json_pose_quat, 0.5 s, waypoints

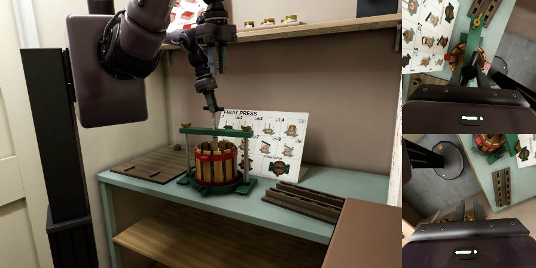R 333 -142 481, 0 0 -100, 99 12 0, 20. L 460 128 326, 17 -19 -97, -73 -68 1, 33. Base. Camera -75 -865 495, 42 88 -23, 90 -44 -5
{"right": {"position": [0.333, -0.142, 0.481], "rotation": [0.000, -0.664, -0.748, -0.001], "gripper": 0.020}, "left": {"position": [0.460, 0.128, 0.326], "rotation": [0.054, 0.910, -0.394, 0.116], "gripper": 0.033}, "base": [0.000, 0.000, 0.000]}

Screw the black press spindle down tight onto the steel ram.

{"right": {"rotation": [0.000, -0.663, -0.748, -0.002]}, "left": {"position": [0.460, 0.129, 0.329], "rotation": [0.054, 0.910, -0.395, 0.117], "gripper": 0.090}}
